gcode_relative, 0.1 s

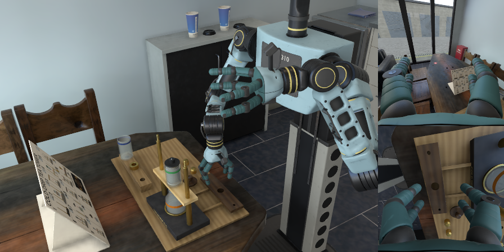R 344 -44 120, 1 7 -100, 99 -13 0, 72, tips 18 -44 131, 19 44 131, -19 44 131, -19 -44 131. L 518 271 645, 93 -37 -7, -37 -93 2, 112, tips 19 66 131, 19 -66 131, -19 -66 131, -19 66 131. Base. Camera 900 886 992, -38 -77 -51, -88 47 -6

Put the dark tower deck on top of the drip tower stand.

T1 G91 G1 X-3.1 Y0.9 Z-14.2 A-0.6 B-0.1 C1.3 S72.0
